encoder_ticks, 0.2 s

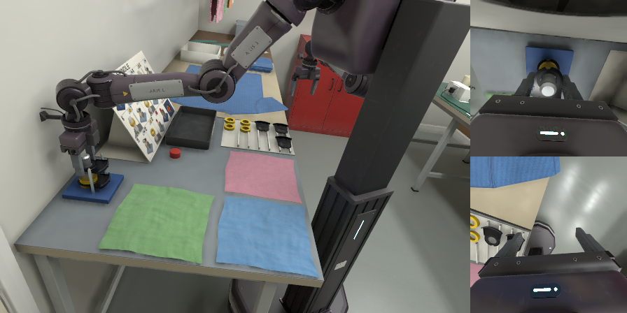R joints 14 -9 17 87 -57 -105 41, 495 -213 148, 0 0 -100, 0 -100 0, 110. L joints 13 28 69 53 22 -84 -30, 226 725 85, 0 0 -100, 89 -46 0, 57. Torso joints 900. Base. Camera -538 678 606, 73 -41 -55, -42 -90 12
2212,1948,2243,3036,1402,855,2516,110,2196,2368,2830,2656,2296,1095,1702,57,900,0,0,2048

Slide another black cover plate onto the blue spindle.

2212,1948,2243,3035,1402,855,2516,110,2207,2376,2842,2602,2282,1144,1707,47,900,0,0,2048
